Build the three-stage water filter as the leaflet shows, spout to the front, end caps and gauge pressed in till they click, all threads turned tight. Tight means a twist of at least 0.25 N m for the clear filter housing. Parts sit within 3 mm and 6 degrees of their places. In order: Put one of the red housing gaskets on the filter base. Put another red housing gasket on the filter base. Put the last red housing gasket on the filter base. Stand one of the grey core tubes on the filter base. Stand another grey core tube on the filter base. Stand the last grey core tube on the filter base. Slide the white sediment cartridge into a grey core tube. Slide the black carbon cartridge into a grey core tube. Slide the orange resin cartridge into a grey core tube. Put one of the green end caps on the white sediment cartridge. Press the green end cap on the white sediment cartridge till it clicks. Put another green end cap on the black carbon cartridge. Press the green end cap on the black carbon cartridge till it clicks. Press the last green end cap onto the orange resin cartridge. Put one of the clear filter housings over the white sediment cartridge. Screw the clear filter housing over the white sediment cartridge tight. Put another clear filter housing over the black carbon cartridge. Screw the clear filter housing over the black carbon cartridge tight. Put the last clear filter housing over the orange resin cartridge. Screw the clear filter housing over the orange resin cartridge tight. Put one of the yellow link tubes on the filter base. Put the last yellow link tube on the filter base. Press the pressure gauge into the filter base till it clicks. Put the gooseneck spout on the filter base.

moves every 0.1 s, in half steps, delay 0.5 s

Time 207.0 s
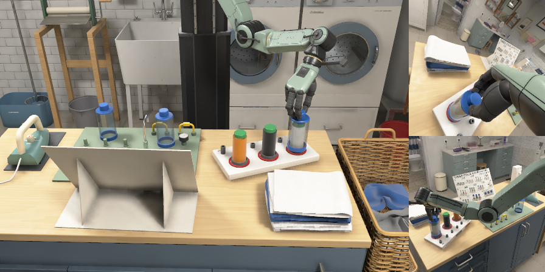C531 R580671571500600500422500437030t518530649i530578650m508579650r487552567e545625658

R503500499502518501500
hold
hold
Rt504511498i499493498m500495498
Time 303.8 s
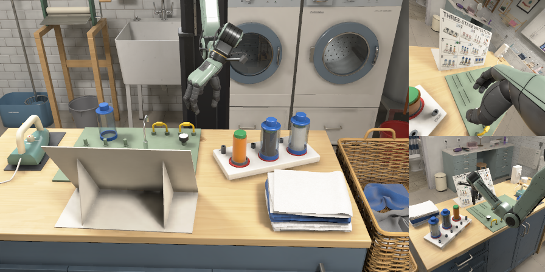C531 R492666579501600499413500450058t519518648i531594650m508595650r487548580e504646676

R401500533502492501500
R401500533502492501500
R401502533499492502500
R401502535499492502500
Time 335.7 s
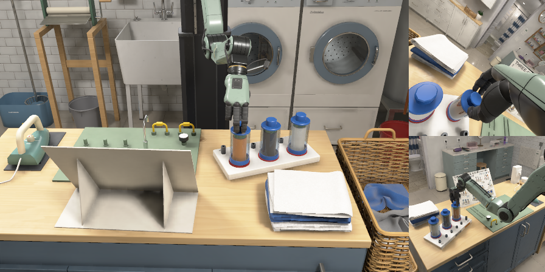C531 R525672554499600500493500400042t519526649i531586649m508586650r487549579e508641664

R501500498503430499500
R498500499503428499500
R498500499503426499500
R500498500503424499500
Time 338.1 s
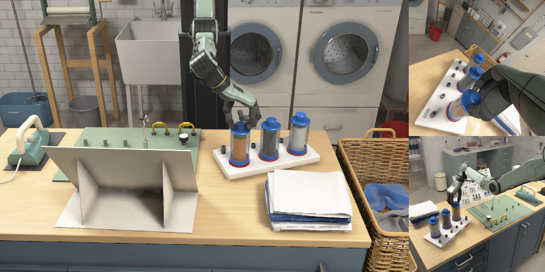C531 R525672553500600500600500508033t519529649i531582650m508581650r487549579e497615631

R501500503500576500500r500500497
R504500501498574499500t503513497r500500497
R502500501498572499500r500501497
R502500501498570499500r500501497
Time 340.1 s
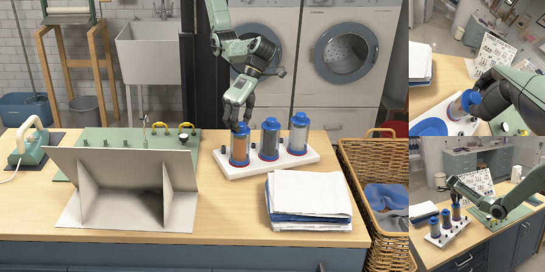C531 R525672554501600500421500439030t518531648i530581649m507579649r487551568e517635657

R498500495502552501500
R498500495502544501500
R497500497500526500500
hold
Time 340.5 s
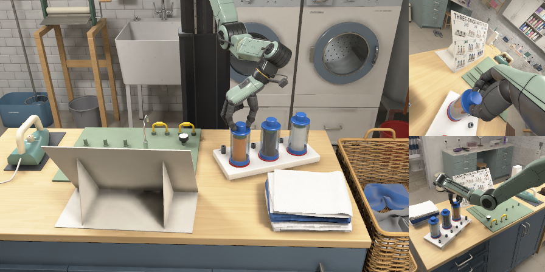C531 R526672554500600499401500490030t517531648i530581649m507579649r487551568e524623644

hold
R497500497502498501500t506513497
R497500497502496501500t502506499i500498499m500498499
R498500495501496498500t499500500i500501500m500501500
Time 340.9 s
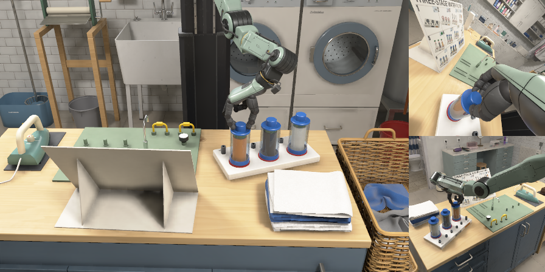C531 R526672554500600500403500525030t517531648i531581650m507580649r487551568e527609632

Rt499500500
R497500497500496500500t500499500i500501500m500501500
R498500499500492500500i500501500m500501500
R500500500500474500500t501499500i500502500m500502500
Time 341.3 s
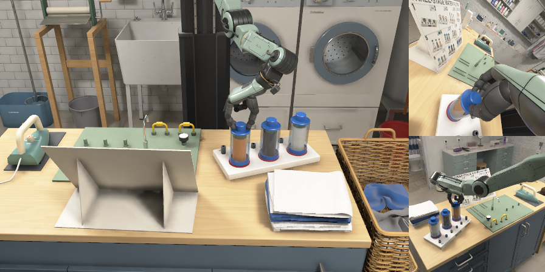C531 R526672554499600500403499525030t518531648i531581650m507579649r487551568e528608631

R500500500500456500500t502496500i500504500m500505500
R499500502499446502500i500504500
R499500502499438502500r500499502
R499500502500432500500t501500500r500498506
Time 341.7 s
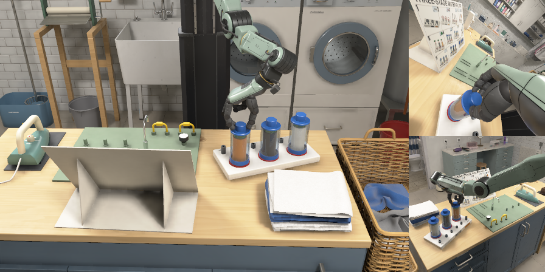C531 R525672554500600500403500522034t516529649i531582650m507581649r487551568e527609631

R500500500500430500500t501501500m501500500r500499506
R498502499500428500500t501501500r500499507
R498502499498424499500t501500500r500499506
R499500502498422499500t501500500r500499505
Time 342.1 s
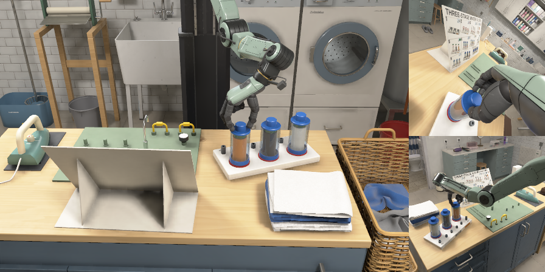C531 R525672553500600500401500489042t517525649i531587650m507586649r487551568e525619640

R499500502498426499500m500501500
R500500500498428499500
R500502500500428500500
R500502500501430498500
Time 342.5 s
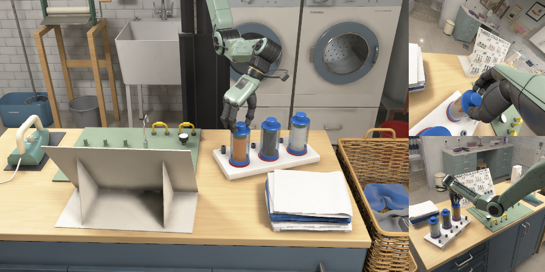C531 R525672553500600501421500438042t518526649i531587650m508586649r487549576e520632653

R499500497499432497500
R498500499499432497500
R500502500501432498500
R500502500501434498500
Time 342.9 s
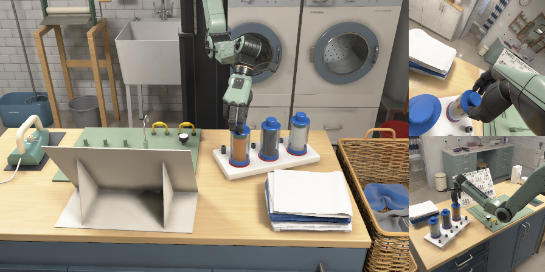C531 R525672554499600500467500405042t519526649i531587650m508587650r487549579e512639663

R500502500503432499500
R501500498503430499500
R499500497503430497500
R498500499503430497500
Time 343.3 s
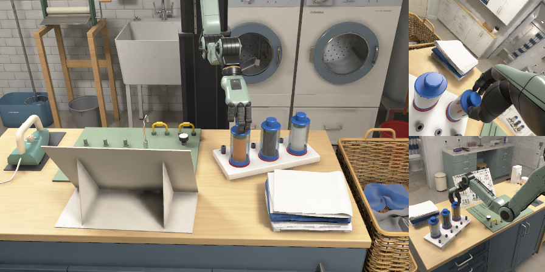C531 R525672554499600499520500402042t519526649i531587650m508587650r487549579e505641664

R500500500501426498500
R500500500501424498500i500499500
R500498500503426499500
R500498500503432499500
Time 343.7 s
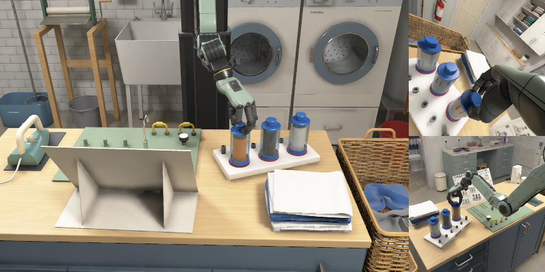C531 R525672554499600499566500425042t519526649i531587650m508587650r487549579e501637658

R500498500503438499500
R500498500502460501500
R499498502502484501500
hold
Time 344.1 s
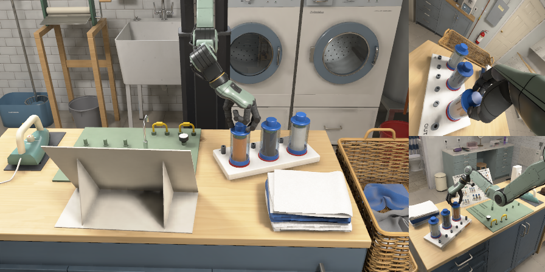C531 R525673553500600499596500472043t519526649i531587650m508587649r487549579e497628645

hold
R500500500500502500500t500501500i500499500
R501502498500504500500t500504500i500495500m500496500
R501502498500504500500t500505500i500495500
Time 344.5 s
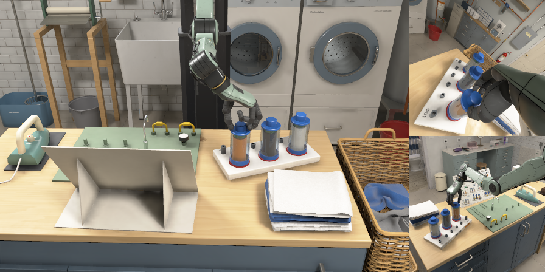C531 R525672553500600500600500509042t519526649i531587650m508587649r487549579e497616632

R500500500500504500500t500504500i500495500m500496500
R499500502500504500500t500504500i500494500m500496500
R500500500500508500500t500499500i500499500m500496500
R500500500500530500500m500496500
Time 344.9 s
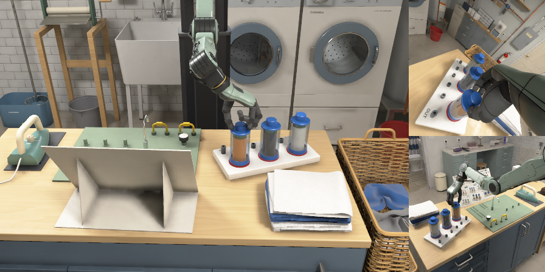C531 R525672554500600500600500509041t519526649i531586650m508587649r487549579e497615631

R500500500500552500500t501504499i499496499m500499500
R499500502500566500500t501511498i499493499m500497499r500500497
R497500501500574500500t502516497i499491498m500495498r500500496
R499500502500578500500i499491498
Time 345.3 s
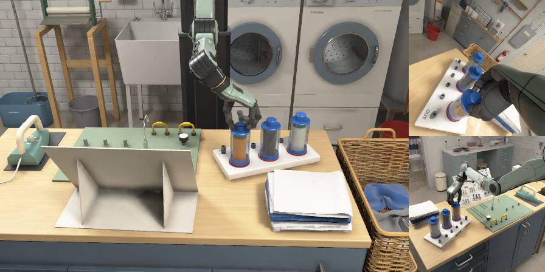C531 R525672554500600500600500506032t519530649i531581651m508582650r487549579e497616632

R502500501498576499500i499490498m499494498r500500497
R502500501497572501500r500500497
R500500500499570502500t504514497r500500497
R500500500500570500500i498490497m500495498r500501497
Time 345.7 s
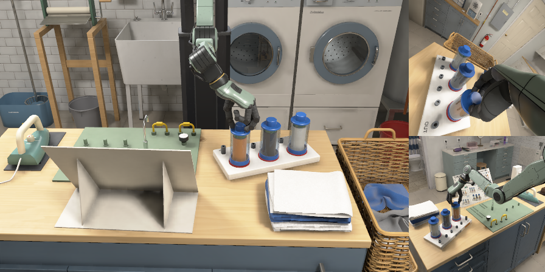C531 R525672554500600501594500466031t518531648i531581651m508580650r487549578e497626642

R502500501500570500500
R502500501499570502500r500501497
R503500499499568502500
R503500499499568502500t504515497r500501497
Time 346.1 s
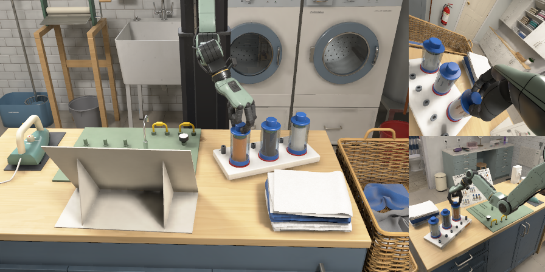C531 R525672554500600500561500421030t517531649i532580651m508579650r487549573e500636656

R503500499499568502500
R501500498499568502500
R501500498499570502500
R501500498499572502500
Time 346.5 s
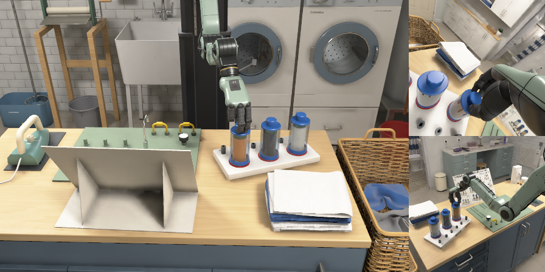C531 R525673554501600500512500401030t518531649i531580650m508579649r487550570e504641664

R501500496501574503500
R501500496502576501500
R501500496502576501500
R501500496501576503500
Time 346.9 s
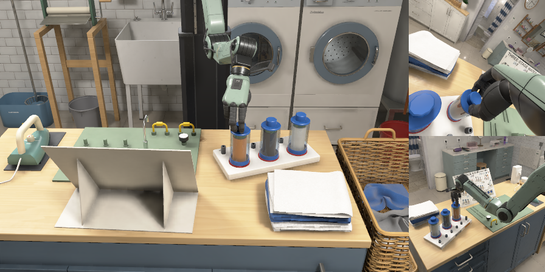C531 R525673554501600500461500408030t518531649i531580650m508579649r487551568e510640664

R501500496501574503500
R501500496501570503500
R499500496502562501500
R499500496502554501500
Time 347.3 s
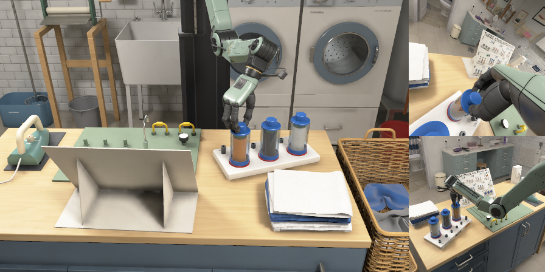C531 R525673554501600500418501443030t518530649i531580650m508579649r487551568e518634656

R499500496500550500500
R499500497500538500500t507516497m500496499r500501500
R499500497502518501500
hold
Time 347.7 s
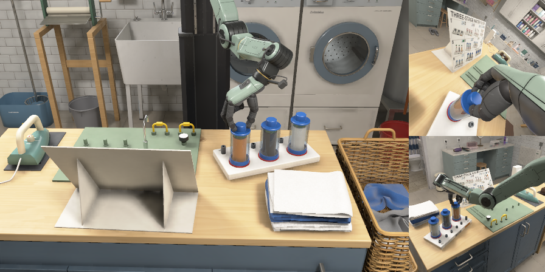C531 R526673554500600499400500494030t517531649i531580650m508579649r487551568e525622642

hold
Rt505512498i499493499m500497499
R497500497500498500500t501504500i500498500m500499500
R497500497500496500500t500499500i500500499m500501500
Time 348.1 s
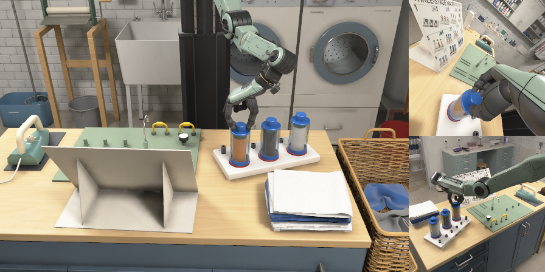C531 R526673554500600499403500525030t517531649i531580650m508579649r487551568e527609632

R499500497500496500500i500501500
R499502497500496500500t501500500i500501500m500501500
R501500498502492501500t501500500i500501500m500501500
R500500500502474501500t501498500i500503500m500503500
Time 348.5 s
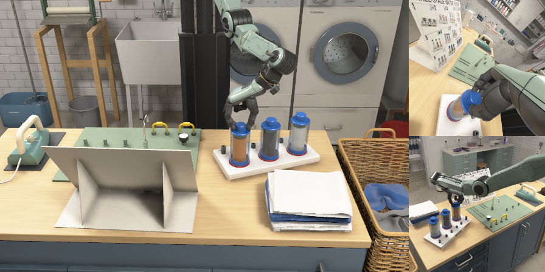C531 R526673554500600500403500526030t517530649i531580651m508579649r487552568e528608631

R500500500500456500500t501496500i500506500m500507500r500499503
R499500502500444500500t502497500r500499506
R499500502500434500500m500503500r500499506
R499502502500430500500t501500499r500499506
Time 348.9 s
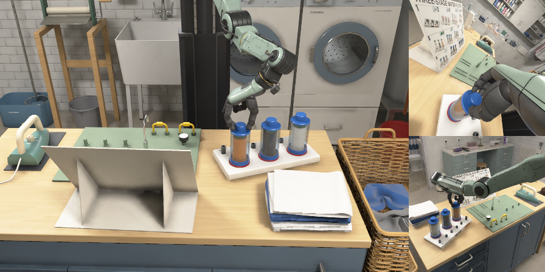C531 R525673553500600500403500522034t516528649i531581650m508581650r487552568e527609632

R499502502498426499500m500499500r500499505
R500500500498422499500t501501500i499500500r500498505
R499500502498420499500r500499503
R499500502498422499500
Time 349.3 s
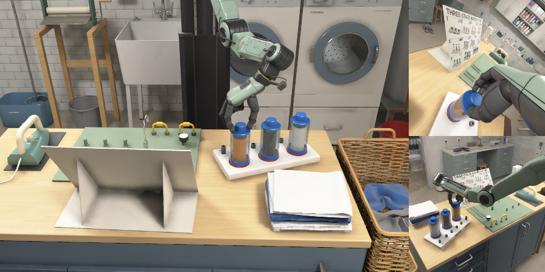C531 R525673553500600500401500487043t518525649i531587650m508588650r487550572e525619640

R498502499498426499500
R501502498500428500500
R500500500500430500500
R500500500499432497500
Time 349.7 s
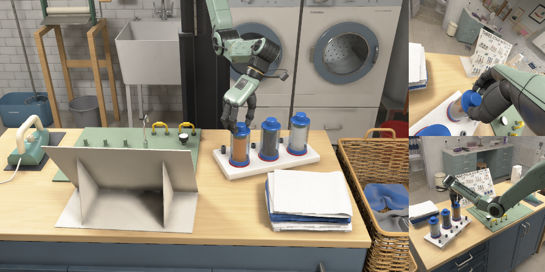C531 R525673553500600500424500435043t519525649i531587650m508587650r487548579e519633654

R498500499499432497500
R498502499501432498500
R498502499501432498500
R500500500501432498500
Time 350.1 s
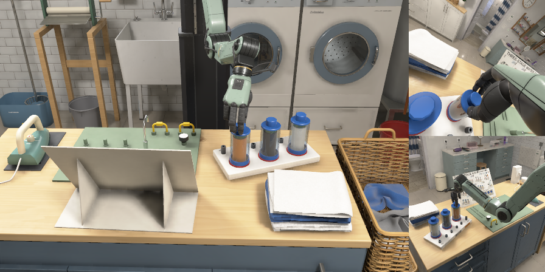C531 R525673554499600501471500404042t520526649i530587650m508587650r487549579e511640663

R500500500501432498500
R501500498501432498500
R500500500503428499500
R498500499503426499500
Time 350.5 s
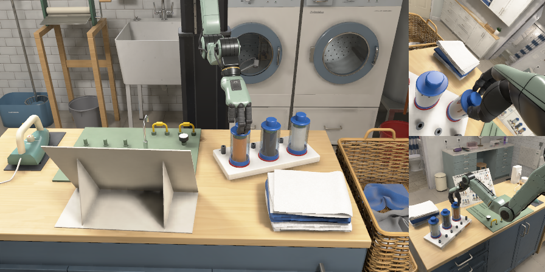C531 R525673554499600500522500403042t520526649i530587650m508587650r487549579e505641664

R498500499503426499500
R500500500503426499500
R500498500503426499500
R500498500503432499500i500498499
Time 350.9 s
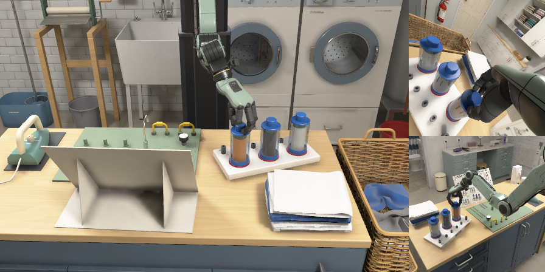C531 R525673554499600499568500427042t520526649i530587650m508587650r487549579e500637658

R500498500503440499500
R500498500503450499500
R499498502502472501500
hold
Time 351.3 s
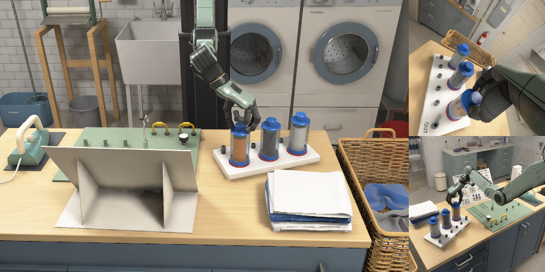C531 R525673553499600499597501475042t520526649i530588650m508587650r487549579e497628644

R501500503500500500500
hold
Rt500503500i500499500m501498500
R499500497500502500500t500505500i500497500m501496500
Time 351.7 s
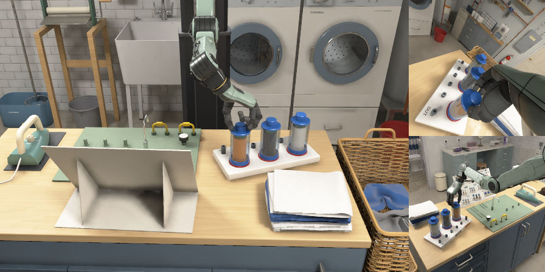C531 R525673553500600500599500517042t520526649i530586649m508587650r487549579e497613630

R499500497500504500500t500505500i500497501m500495500
R500500500500504500500t500505500i500497500m500495500
R501500503500504500500t499500500i500496500m500495500
R499500502500504500500i500495500m500501500
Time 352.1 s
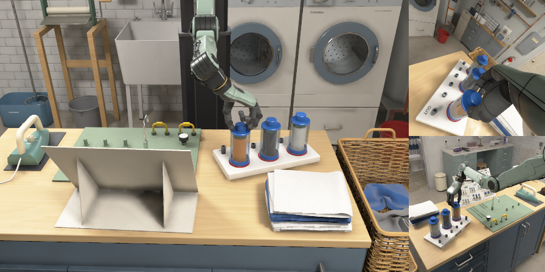C531 R525673554500600500598500518041t520526649i530586649m508587650r487549579e497612629

R500500500500510500500t501507498i500498499m500498499
R500500500500532500500t502517496i500495499m500494498r500500497
R500500500500552500500t502519495i499494498m499492497r500500496
R499500502500564500500t503517496
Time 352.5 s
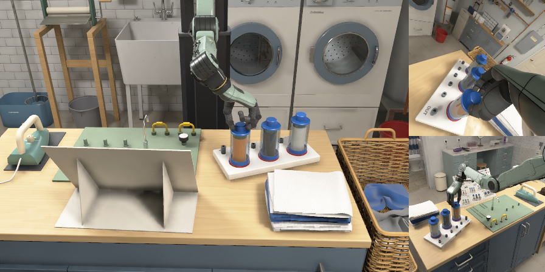C531 R525673553500600500599500516033t519530649i530583650m508581650r487549579e497612629

R501500503500572500500t503518495i499492498m499492497r500500497
R502500501500576500500t503520495i499491498m500491497r500500497
R502500501498576499500t504521494i499490498r500500497
R502500501498576499500r500501497
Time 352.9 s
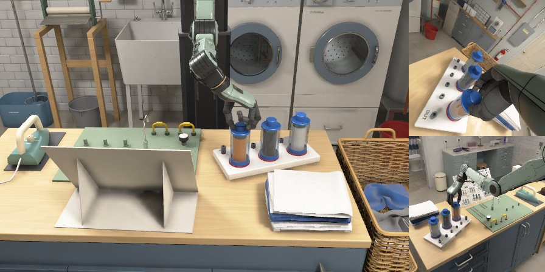C531 R525673553500600500600500498030t519532648i531582650m508581650r487549578e497617633

R503500499500574500500r500501497
R503500499499570502500
R503498499499568502500r500501497
R503498499499568502500
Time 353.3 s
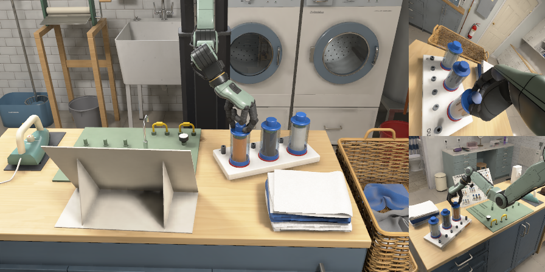C531 R525673554500600501584500446029t519532648i531581650m508580649r487549573e498631648

R503498499497566501500
R503498497499566502500r500501499
R501498496499568502500
R501498496499570502500
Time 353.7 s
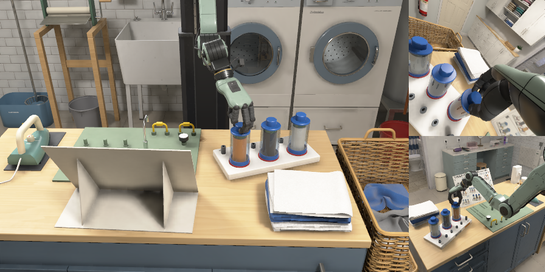C531 R525673554501600501543500410029t519532648i531581650m508580649r487550570e501639660

R501498496499570502500
R501498496501572503500
R501498496501574503500
R501498496501576503500
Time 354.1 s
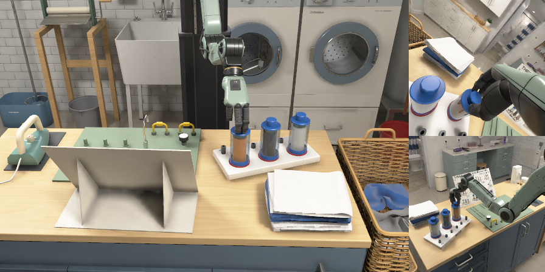C531 R525673554501600500493500400029t519532648i531581650m508580649r487551568e506641665

R499498496502578501500
R499498496502578501500
R499498496501576503500t507522494
R499498497501572503500
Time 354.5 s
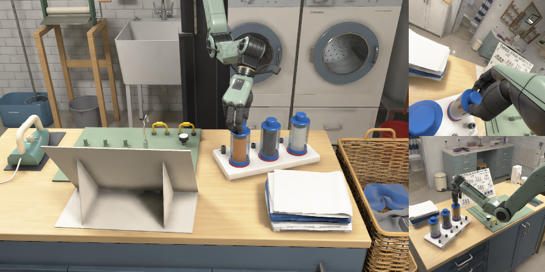C531 R525673554501600500443500418029t519532648i531581650m508580649r487551568e513639662

R496498499502568501500t513521495
R497498497503560499500t516521495i497492498
R498498495503554499500
R498498493502546501500t520521494i497492497
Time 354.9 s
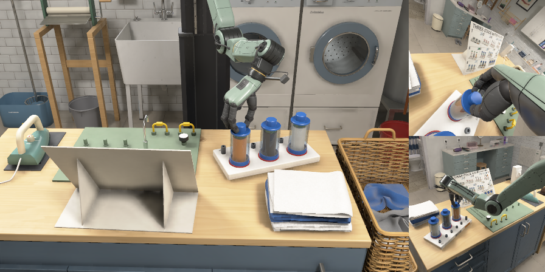C531 R526673554501600499407500463028t514532648i531579650m508581649r487551568e521630651

R498498493502528501500
hold
hold
R497500490501504498500t514518496
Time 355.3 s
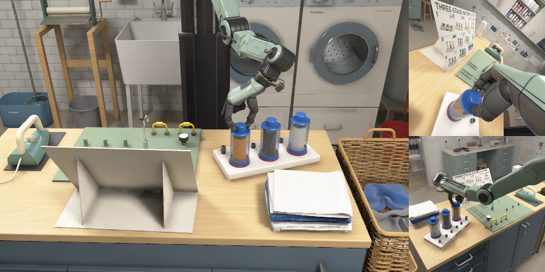C531 R526673554500600499400500509026t509534647i532579650m508579649r487551568e526617638

R497502490501506498500t509508499i499496499m500498499
R497502490500506500500t501500500i500500501m500501500
R497502490500506500500t501499500i500501500
Ri500502500m500501500
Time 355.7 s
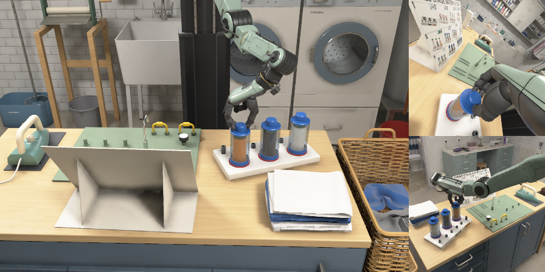C531 R526673555499600500403499525024t509535647i531581649m508577648r487551568e528609632

R498504493503504499500t503500500i500502500m500501500
Rt503499500i500503500m500501500
R499502497t506494501i501508501m500505500r500499502
Rt510491502i501512501m500509501r500498506
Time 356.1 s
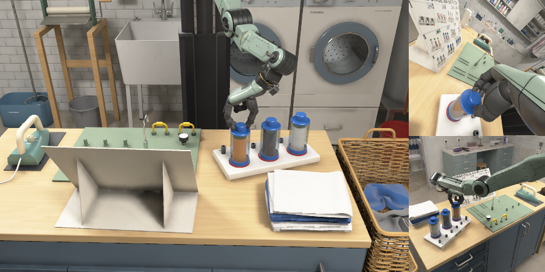C531 R525673554499600499404500528026t506534647i531580649m508578648r487551568e528607631

Rt513490502i501513501m500509501r500499506
Rt508495501i500511501m500504501r500499507
R499500502500498500500t503505500i500497500m500499501r500499507
R499498502500490500500i500489500m500497501
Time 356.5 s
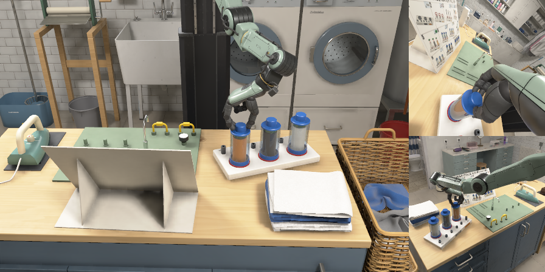C531 R525673554500600500405500530031t507531646i530582649m508581649r487551568e528605629

R499494502500484500500i500488500m500496501
R500492500500482500500i499500500m500499500
R500492500500482500500t500508499i499500499m500496499r500500498
R500490500500482500500t501517497i499496499m500492498r500500496
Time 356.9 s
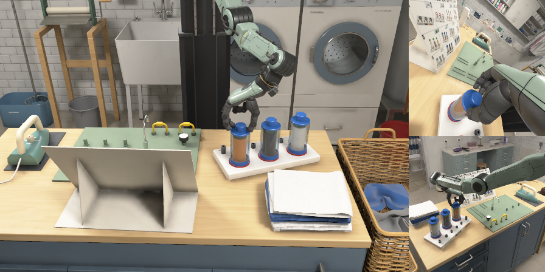C531 R525673553500600500405500530050t520522649i531596650m508587649r487549576e528605629

R500490500500482500500t501522495i499491498m500490497
R497490501500482500500t500516496i500495499m500493498r500500496
R497486501500482500500t499513497r500500497
R496482501500482500500t497508498i500501500m500495498r500500497
